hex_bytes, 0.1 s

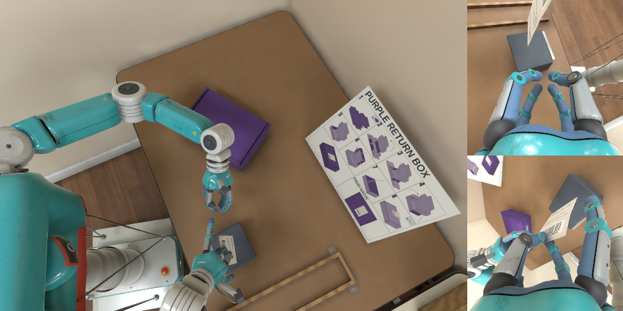R -34 782 12, 30 82 49, -90 41 -14, 0, tips 0 -4 122, 76 0 122, 0 5 122, -83 0 119. L -51 845 136, -3 70 -72, -53 -62 -58, 18, tips 0 16 123, 15 0 123, 0 -15 123, -15 0 123. Base. Camera 1018, -1 94 33, 100 1 0

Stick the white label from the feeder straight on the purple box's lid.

7FD8057FA800800800FFF8008008008008008008008008008008008007F98027FA800800800DBD80080080080080080080080080080080080084F7EF856
